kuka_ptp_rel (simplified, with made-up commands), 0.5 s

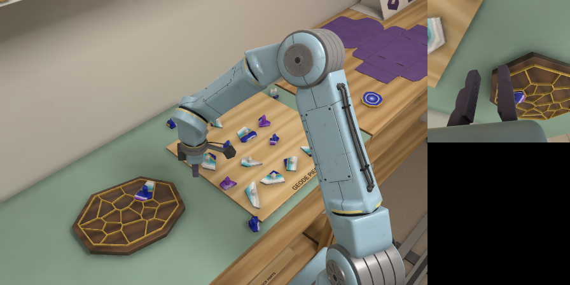R joints 25 36 35 110 -43 50 -36, 537 2 93, 1 0 -100, -77 64 -1, 24. Torso joints 496. Base. Camera -28 478 884, 53 -51 -68, -70 -72 0

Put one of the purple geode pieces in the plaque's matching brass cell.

PTP_REL {A1 7.06, A2 -3.10, A3 -3.68, A4 8.67, A5 2.63, A6 -8.70, A7 4.41}
